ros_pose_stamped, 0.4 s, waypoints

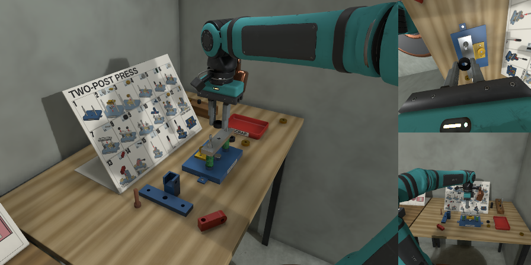R 354 -287 165, 0 -1 -100, 96 -28 0, 27. Camera 245 383 530, 20 -84 -51, -97 -24 1
pose: {position: {x: 0.3538, y: -0.2870, z: 0.1649}, orientation: {x: 0.800, y: 0.600, z: -0.003, w: 0.001}}
gripper: {position: 0.0267}

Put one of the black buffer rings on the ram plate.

pose: {position: {x: 0.3695, y: -0.2631, z: 0.1540}, orientation: {x: 0.798, y: 0.603, z: 0.001, w: 0.000}}
gripper: {position: 0.0001}
